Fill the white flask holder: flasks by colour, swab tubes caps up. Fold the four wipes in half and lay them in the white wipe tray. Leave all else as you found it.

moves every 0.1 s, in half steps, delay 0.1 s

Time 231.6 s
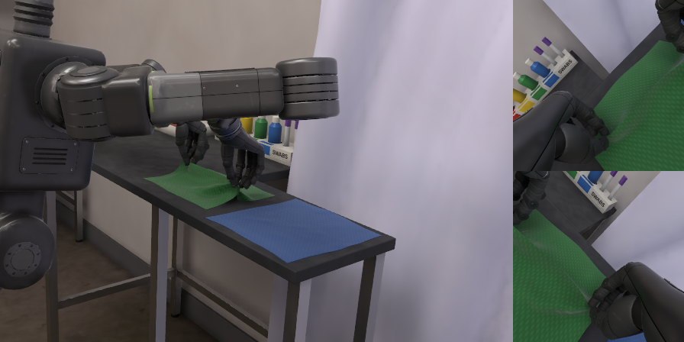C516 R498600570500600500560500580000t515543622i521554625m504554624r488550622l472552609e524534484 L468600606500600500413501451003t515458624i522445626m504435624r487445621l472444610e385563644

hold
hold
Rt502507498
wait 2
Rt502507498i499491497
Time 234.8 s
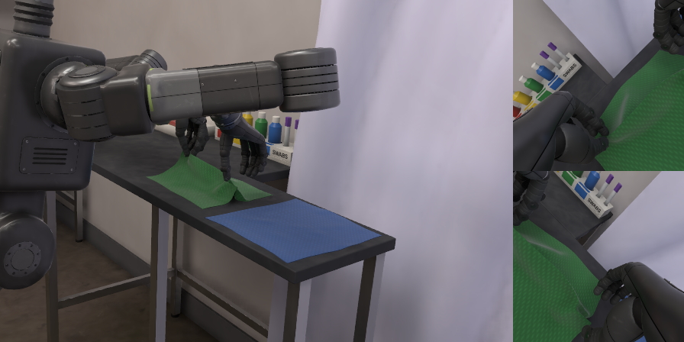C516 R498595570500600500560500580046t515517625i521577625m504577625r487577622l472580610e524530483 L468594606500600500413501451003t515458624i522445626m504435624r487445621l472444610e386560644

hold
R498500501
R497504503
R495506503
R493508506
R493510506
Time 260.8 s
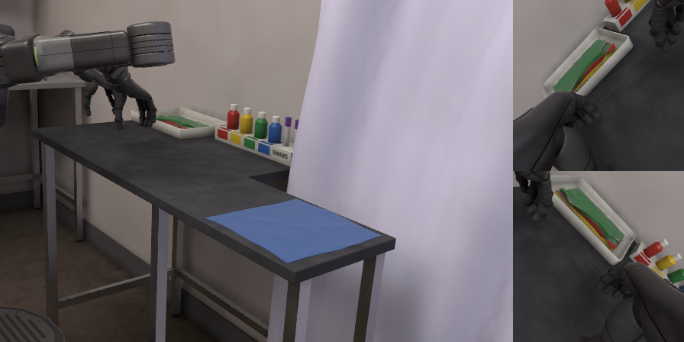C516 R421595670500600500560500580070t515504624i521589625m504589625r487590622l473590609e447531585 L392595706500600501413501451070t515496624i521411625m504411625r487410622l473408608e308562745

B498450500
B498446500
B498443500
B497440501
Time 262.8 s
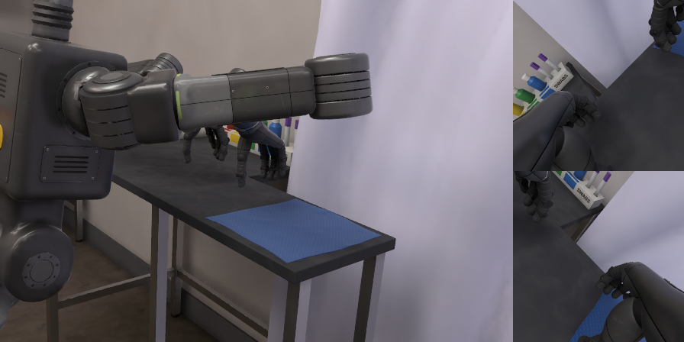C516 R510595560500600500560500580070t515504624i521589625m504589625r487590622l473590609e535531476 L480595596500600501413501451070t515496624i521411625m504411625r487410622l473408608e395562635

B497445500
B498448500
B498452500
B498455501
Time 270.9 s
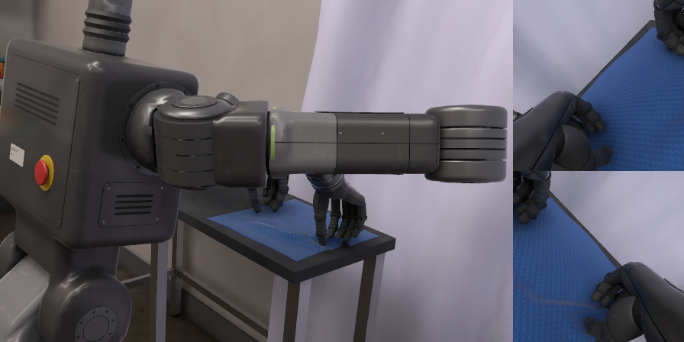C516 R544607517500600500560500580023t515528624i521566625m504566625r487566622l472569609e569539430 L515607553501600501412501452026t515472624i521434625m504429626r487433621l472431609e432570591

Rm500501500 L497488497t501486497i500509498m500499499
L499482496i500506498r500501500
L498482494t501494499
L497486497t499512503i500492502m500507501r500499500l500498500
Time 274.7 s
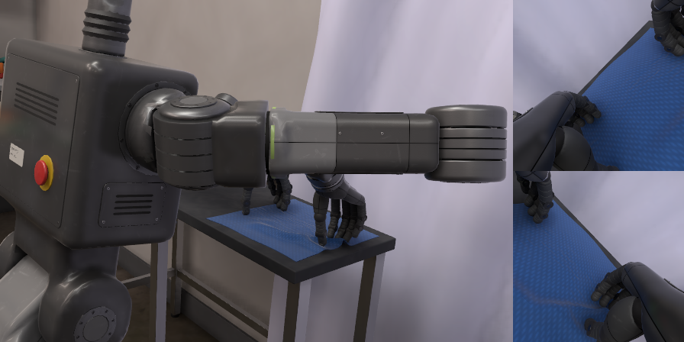C516 R544607517500600500560500580025t515526624i521566625m504566625r487566622l472569609e569539430 L515607552501600501412501452072t515497624i521410626m504411625r487409621l472408608e432571591

Lt501499500
hold
Rt500498500
hold
Rt500499500
Lm499498500
hold
Lt501497500i500501499m500501500r500502500l500501500
L498504501t501491500i500507500m500508501r500508500l500506501
Lt501487500i500512500m500512501r500512500l500511501
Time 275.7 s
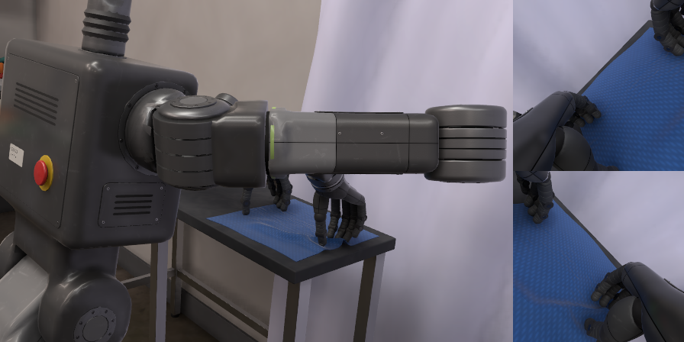C516 R544607517500600500560500580025t515527624i521566625m504566625r487566622l472569609e569539430 L514607552501600500412501452072t514497624i521411625m504410625r487410621l473409608e432571591

Lt501487500i500513500r500512500l500514501
Lt500488500i500512500m500499500r500512500l500512500
Lt500489500i500512500r500512500l500511500
Lt500489500i500507500r500510500l500504500
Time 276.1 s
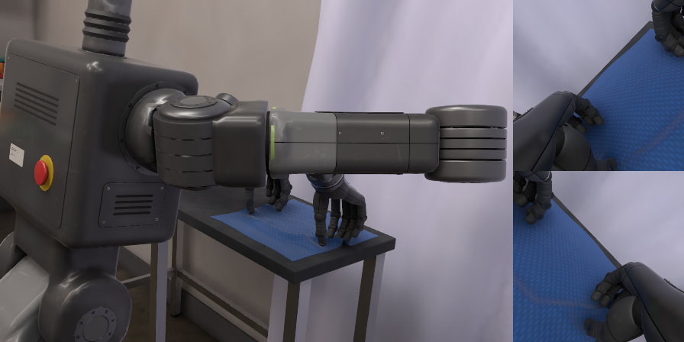C516 R544607517500600500560500580025t515527624i521566625m504566625r487566622l472569609e569539430 L515607552501600501412501452052t515487624i521426625m504414626r487425622l473424609e432571591

Rt501500500 Lt500494500i500505500m500499500r500505500l500505500
Lt500498500i500502500m500502500r500496500l500497500
L498504501t501492499i500505499m500505500r500496500l500498500
Lt501486497i500507498m500506499
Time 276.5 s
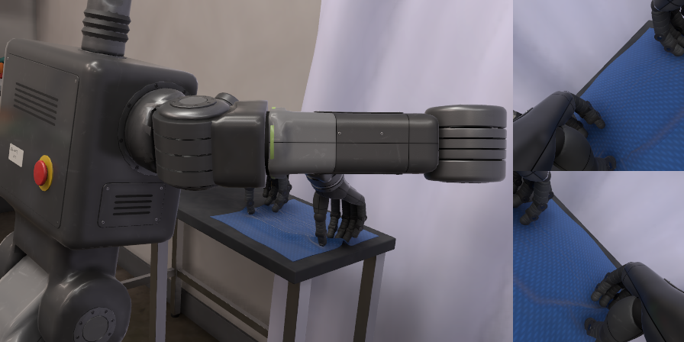C516 R544607516500600500560500580024t515527624i521566625m504566625r487566622l472569609e569539430 L514607552501600500412501452049t515485625i521431626m504412625r487429622l472427609e432571591

Lt501484497i500508498m500506499
Lt501486498i500506499m500507500r500502500l500502500
L498504499
Lt500494500i500504500m500507500r500504500l500504500
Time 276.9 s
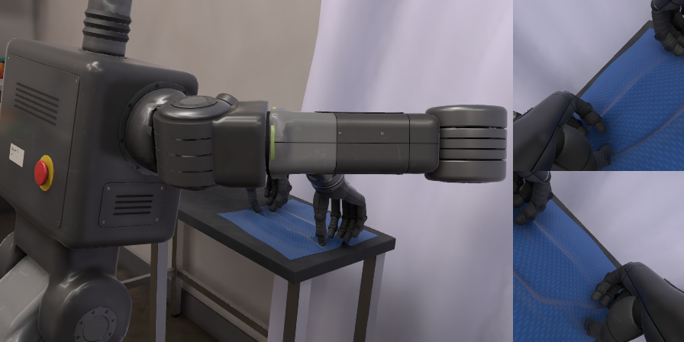C516 R544607517500600500560500580025t515527624i521566625m504566625r487566622l472569609e569539430 L515607552501600501412501452028t516470622i521439624m504415625r487429622l472427609e432571591

Lt500496499i500504499m500508499r500504500l500504500
Lt500496499i500504499m500508499r500504500l500504500
Rt500501500 Lt500496499i500504499m500508499r500503500l500503500
Lm500507500r500502500l500502500
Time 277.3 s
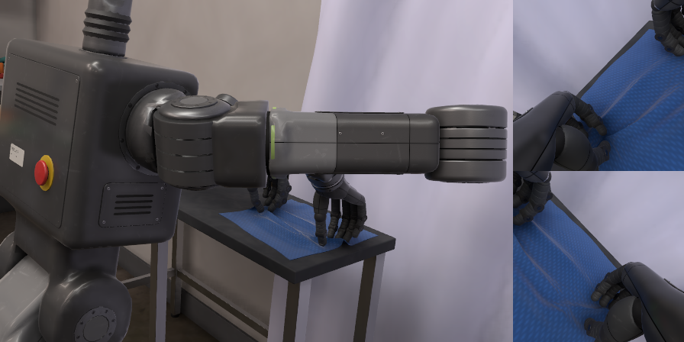C516 R544607517500600500560500580025t515527624i521566625m504566625r487566622l472569609e569539430 L515608552501600501412502452019t516465621i521444623m504419624r487433622l472431609e432571591

Li500502500r500502500l500502500
Lt500498500i500502500m500506500r500502500l500502500
Lt500497500i500502500r500502500l500502500
Rt500505500i500496500m500495500r500494500l500495500 Li500503500m501506500r500502500l500502500
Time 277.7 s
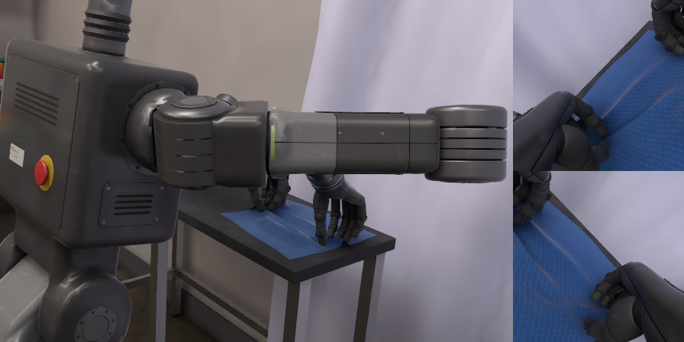C516 R544607516500600500560500580024t515527624i521566625m504566625r487566622l472569609e569539430 L515608552502600501412502452015t517464622i521445623m504422625r487435622l472434609e432571591

R500500500 Lt500496499m501506500r500503500l500502500
R500502500t500506500i500496500m500495500r500494500l500495500 L496506499i500504500m500506500r500503500l500503500
Rt500507500i500496500m500495500r500494500l501495500 Lt500495498i500504499m500506499r500503500
Rt500502499i500496500m500495500r500494500l501495500 Lt500496499i500504499l501502500
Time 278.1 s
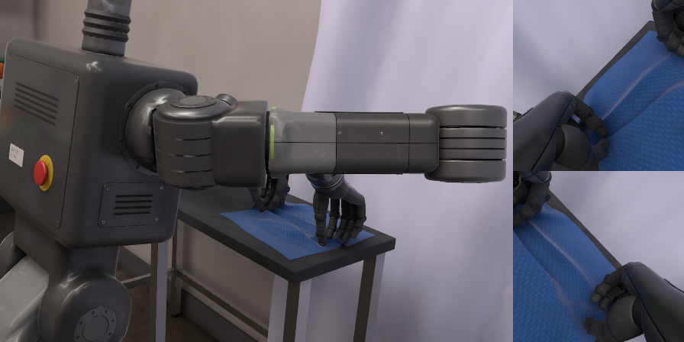C516 R544607516500600500560500580019t515528625i521562625m504562625r487560622l472564609e569539430 L515607552502600501412502452011t517462622i521447624m504425625r487438622l472437609e432571591

Ri500496500m500495500r500494499l500495500 L496504499t500496499i500504498m500505499r500502500l501502500
Ri500495500m500494500r500494499l500495500 L496504499m500504500r500502500
R500502500i500496500m500494499r500494500l500495500 Li499504499l500501500
Ri500495500m500494500l500495500 Lm500503500
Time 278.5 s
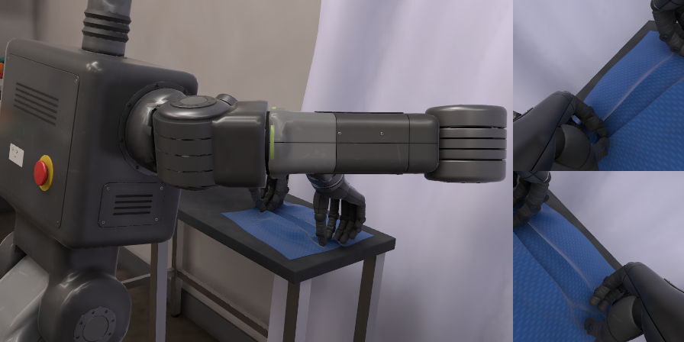C516 R544607517500600500560500580014t515528625i521557625m504556626r487553621l472558609e569539430 L515608552501600501412501452008t517461621i521448624m504428624r487440622l473439609e432571591

Ri500495500m500499499r501495500l500495500 Lt500496499i499504499l500501500
Ri500495500l500495500 Li500504499m500503500r500501500
Ri500495499l500495500 Lt500496499
R497504497i500494499 Lt500495499i500505499m500504500r500501500l500501500
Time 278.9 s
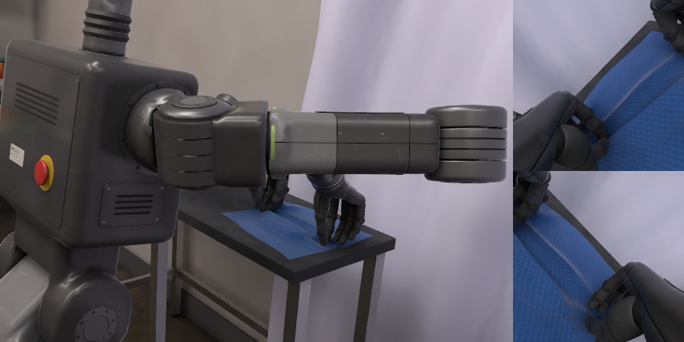C516 R544607517500600500560499580009t515529624i521553626m504555625r488548622l472552609e569539431 L515608552501600501412501452007t517460621i521448624m504429625r487441622l473440609e432571591

Rt500505499i499497499m500499500 Lr500501500l500501500
Rt501511498i499494498m500498500 Lr500502500
R498502499t501516496i499492497m500496499 L496506499t500495499i500506498m500504500r500502500l500502500
Rt501514496 Lt500494498m500504499r500502500
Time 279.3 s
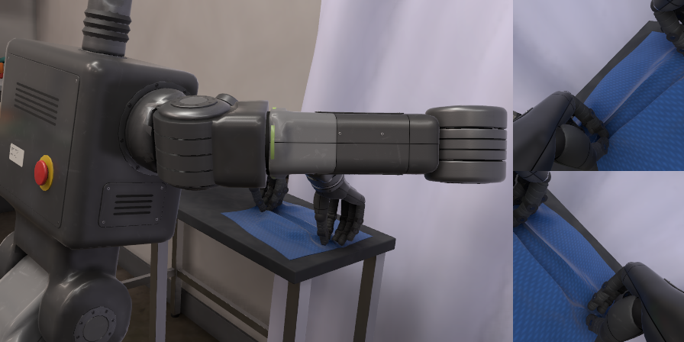C516 R544607517500600501560499580003t515535623i521550625m504554625r488548622l472549609e569540430 L515607552501600501412502452005t516459622i521449625m504431625r487443622l473441609e432571591

R498504499i499492497m500495498 Ll500502500
Rt501511497 L496504499i499505498m500504499r500502500
Lr500501500
Ri499492497m501496499 L496504499i499506498l500501500
Rt501512496
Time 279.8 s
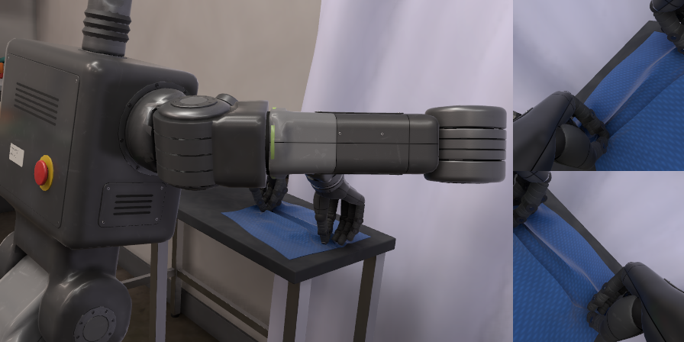C516 R544607517501600500560499580000t516536624i521550625m504553625r488547621l472549609e569540431 L515607552501600500412501452001t515458621i521450625m504434624r487445622l472443609e432571591

Ri499491496m501495498
Lt502494499
Lm500503500r500501500
Rt501512496 Lt502494498
Lt502493498i499507498l500501500
Li499508497m500503499r500501500
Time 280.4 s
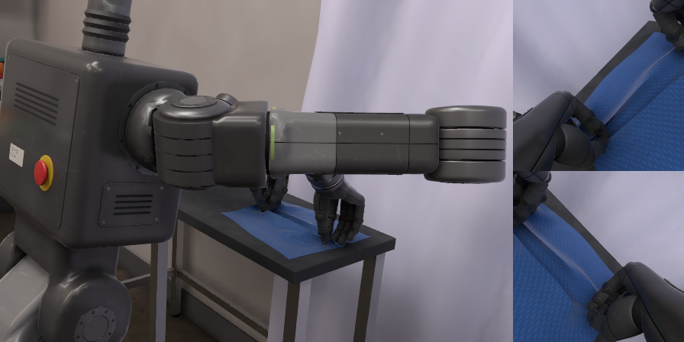C516 R544607517501600500560499580000t516537623i521550625m505552625r488547621l472549609e569540431 L515607552501600500412501452001t515458622i521450625m504434624r487446621l472444609e432571591

hold
Lm500504500r500501500l500502500
Lt502492497
R499502496 Ll500501500
L496504499i499508497m500503499
R499500496 L496502499
R499494496 L496498499
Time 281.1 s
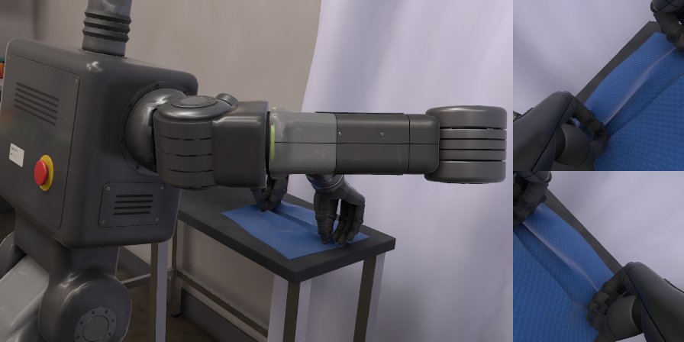C516 R544607517500600500560499580000t516537623i521550625m505552625r488547622l472549609e569540430 L515607552501600501412502452000t514458622i521450625m504435625r487448621l472446609e432571591

R499490498 L496492499
R499486498 L496486499
R498484499 L498484499
R498482499 L499484498
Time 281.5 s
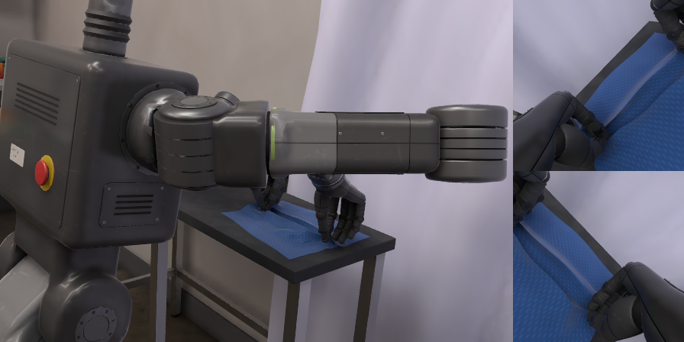C516 R544606517500600500560500580000t516537623i521550625m505549624r488547622l472549609e569539430 L514606552501600500412501452000t513457622i521450625m504437624r487448621l472446609e432570591

R498482501 L500484500i500509497m500501500l500501500
R498484501 L500482500t502506503i500501500m500498502l500502500
R498488501 L498488501t502502502i500503499m500502501r500504500l500505500
L498494499t502501502m500503501
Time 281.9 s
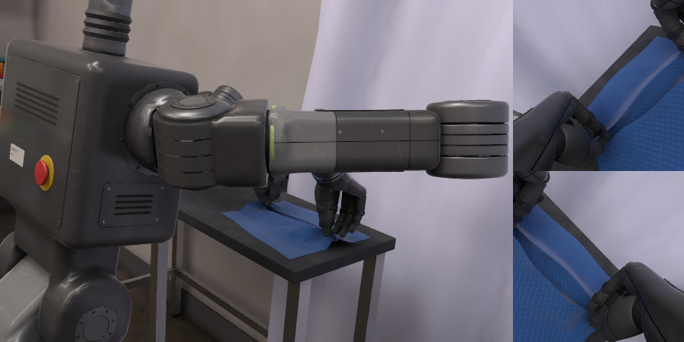C516 R544603517500600500560500580000t516537623i521550625m505549624r488547622l472549609e569537430 L514603552501600500412501452000t513458622i522451625m504438624r487448621l472447609e433569591

Lt501497501i500499500m500505500r500501500l501499500
Lt501496500m500505500
Lt501507500i500490500m500499500r500489500l500487500
Lt501514500i500486500m500492500r500485501l499486500
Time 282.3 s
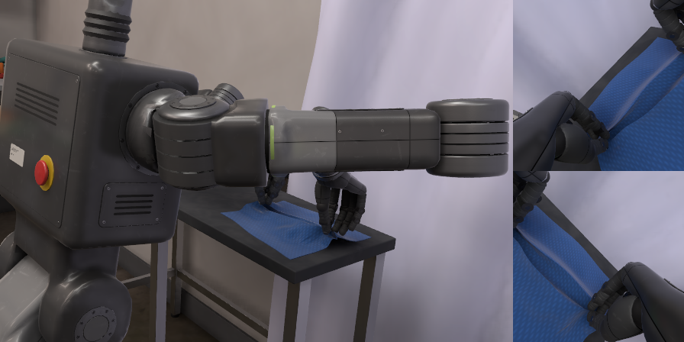C516 R544602517500600500560500580000t516537623i521550625m505549624r488547622l472549609e569537430 L514603552501600500412501452000t514459625i521449626m504442625r487450621l473448609e433569591

Lt501518500i500479501m500488500r500481501l500481500
Lt501520500i500481500m500487500r500482500l500482500
Li500485499m500486500l500485500
Lt500509500r500490499l500491499
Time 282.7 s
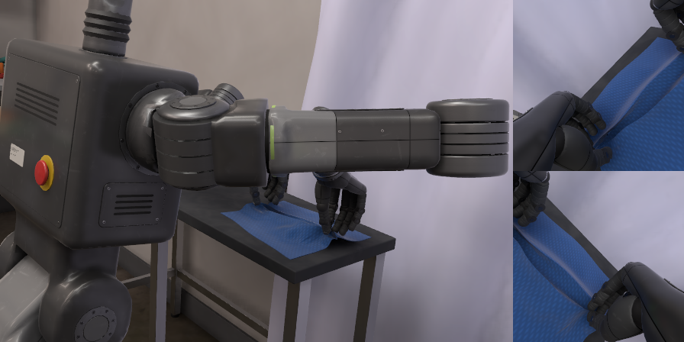C516 R544602517500600500560500580000t516537623i521550625m505549624r488547622l472549609e569537430 L514603552501600500412501452030t515475625i521429626m504431625r487431622l472428610e433569591

hold
hold
Lt500501500
hold
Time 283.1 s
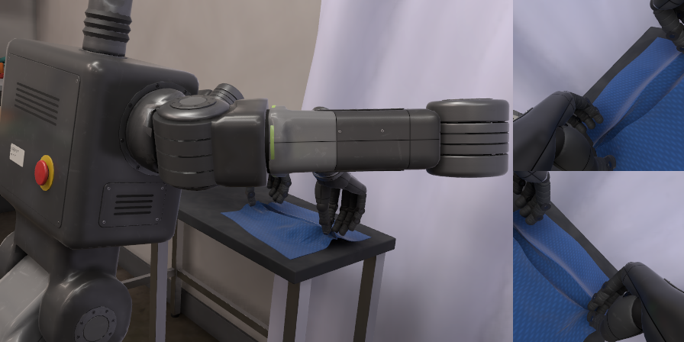C516 R544602517500600500560500580000t516537623i521550625m505549624r488547622l472549609e569537430 L514603552501600500412501452048t515485625i521421625m504421625r487421621l472420609e433569591

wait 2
L500498500
L504498499
L505502497
L501504498
L498508499
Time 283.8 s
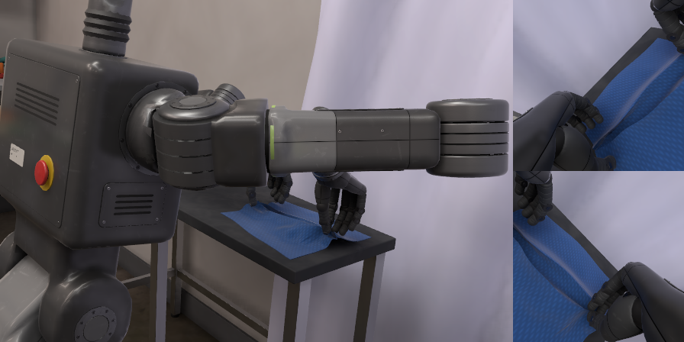C516 R544602517500600500560500580000t516537623i521550625m505549624r488547622l472549609e569537430 L515603552501600500412501452049t515485625i521421625m504421625r487421621l472420609e434569591

L498508501
L498508501
L498508501
L498506499
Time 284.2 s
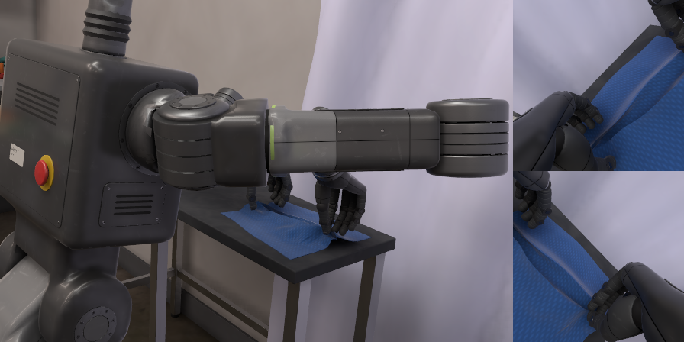C516 R544602517500600500560500580000t516537623i521550625m505549624r488547622l472549609e569537430 L515605552501600500412501452049t515485625i521421625m504421625r487421621l472420609e433570591

hold
hold
hold
L499500498
L500502500
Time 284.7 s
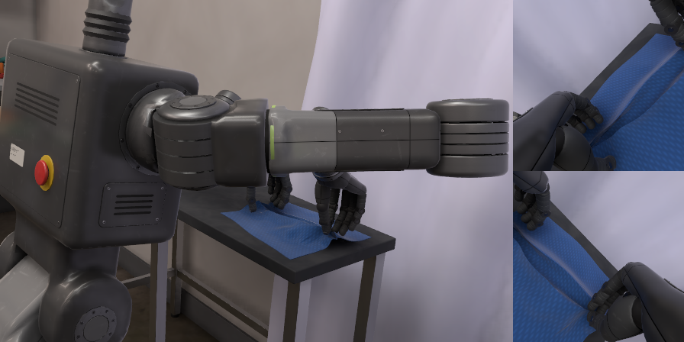C516 R544602517500600500560500580000t516537623i521550625m505549624r488547622l472549609e569537430 L515606552501600500412501452049t515485625i521421625m504421625r487421621l472420609e433570591

L498504501
L498504501
L498504499
L498504499
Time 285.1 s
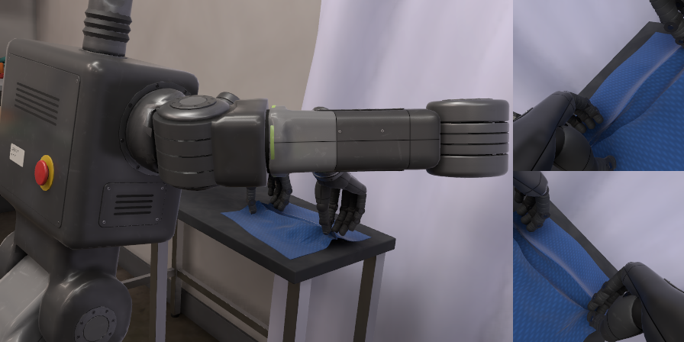C516 R544602517500600500560500580000t516537623i521550625m505549624r488547622l472549609e569537430 L515607552501600500412501452049t515485625i521421625m504421625r487421621l472420609e433571590

L498504499
L498506499
hold
hold
Lm501501500
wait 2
L498504501500500500500
Lt501501500
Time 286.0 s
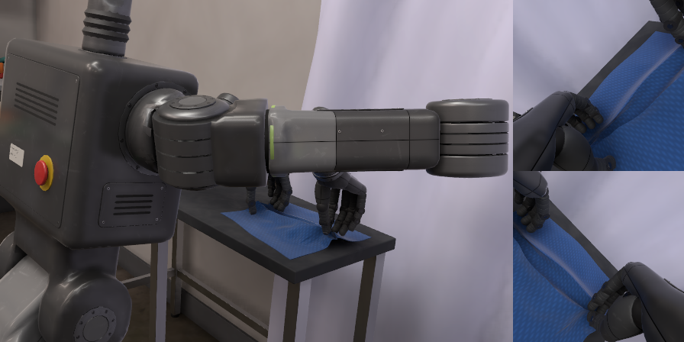C516 R544602517500600500560500580000t516537623i521550625m505549624r488547622l472549609e569537430 L515607552501600500413501452048t515485624i521421625m504421625r487421621l472420609e433571590

hold
L498504499500500500500m500500501
Lt501500500
hold
Lt501503500i500497501m499496501r500497500l500497500
Lt501510500i500492501m499489501r500491500l500491500
Lt501518499i500487500m499481500r500486500l500487499
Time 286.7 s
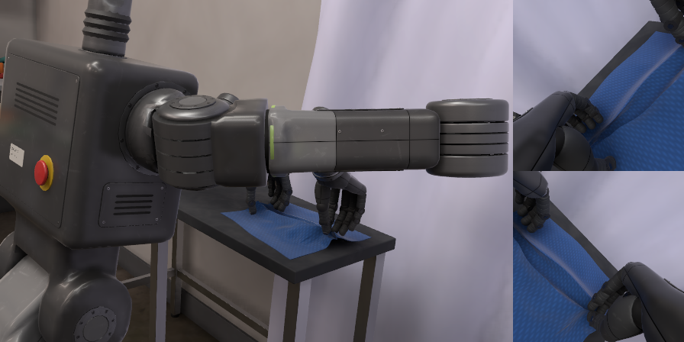C516 R544602517500600500560500580000t516537623i521550625m505549624r488547622l472549609e569537430 L515607552501600500413501452050t515486624i521420625m504422625r487420621l472418609e433571590

Lt501525498i500480499m500473499r500483500l500485496
Lt501527496i500474497m500467497r500484500l500487494
L501502502i499481497m500468496r500486500l500489495
Lt499505499i500493499m500473495l500494497
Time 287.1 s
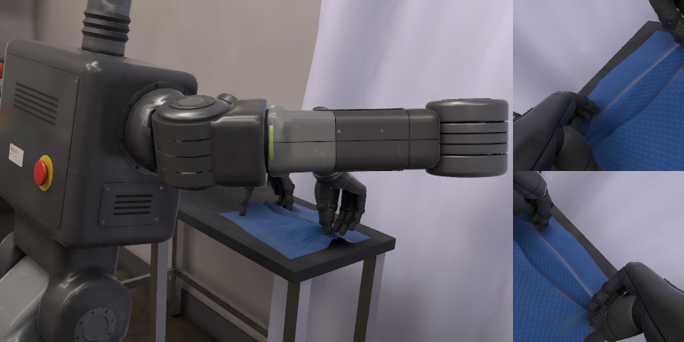C516 R544602517500600500560500580000t516537623i521550625m505549624r488547622l472549609e569537430 L515608552501600500412501452096t516514622i521395624m504396624r487400621l472401605e433571590

L500500500t499496501i500502500m500488497l500499500
L498500499i500503501m500508503l500499500
L498502499t500496501i500503501m500515504
L498504499t500497501m500514504
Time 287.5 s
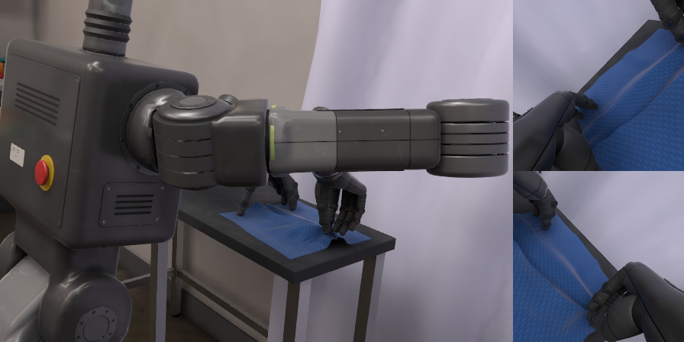C516 R544602517500600500560500580000t516537623i521550625m505549624r488547622l472549609e569537430 L515608552500600500413500452096t515514622i521393623m504382623r487394621l472397603e433572590

Lm500510502
Lt500497501i500502501m500509502
L496506499499500502500t500496502m501510503
Lt500495502m501511503
L496504499t500494502m501512503
